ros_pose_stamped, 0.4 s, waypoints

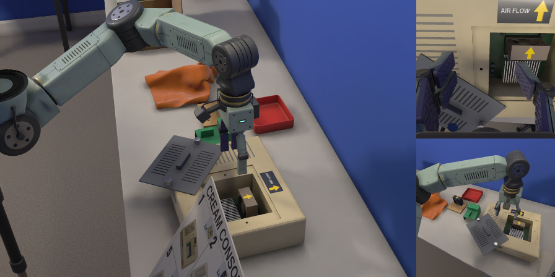R 701 -197 912, 0 1 -100, 3 -100 -1, 75. Camera 436 -1158 1706, 17 78 -60, 97 -24 -4
pose: {position: {x: 0.7010, y: -0.1966, z: 0.9122}, orientation: {x: -1.000, y: -0.014, z: 0.002, w: 0.004}}
gripper: {position: 0.0754}

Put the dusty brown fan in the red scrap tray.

pose: {position: {x: 0.7061, y: -0.2652, z: 0.9041}, orientation: {x: -1.000, y: -0.015, z: -0.002, w: 0.000}}
